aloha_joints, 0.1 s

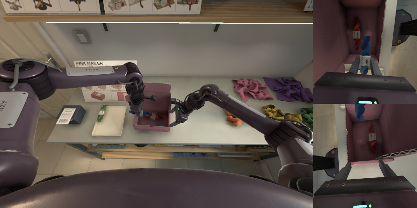R joints 45 44 -61 95 -67 -11 40, 458 -94 940, 4 46 -89, 100 -8 0, 84. L joints 90 26 -108 92 -73 -1 57, 476 98 983, 0 0 -100, -99 16 0, 31. Torso joints 861. Base. Head 0 54. Camera 124 0 1562, 58 0 -81, 0 -100 0
[1.566, 0.450, -1.876, 1.605, -1.266, -0.018, 0.998, 0.28, 0.789, 0.763, -1.071, 1.665, -1.172, -0.190, 0.701, 0.76, 0.861, 0.000, 0.000, 0.000, 0.000, 0.951]

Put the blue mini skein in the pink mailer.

[1.532, 0.329, -1.867, 1.545, -1.264, -0.031, 1.131, 0.26, 0.786, 0.756, -1.082, 1.656, -1.165, -0.211, 0.697, 0.76, 0.857, 0.000, 0.000, 0.000, -0.001, 0.950]
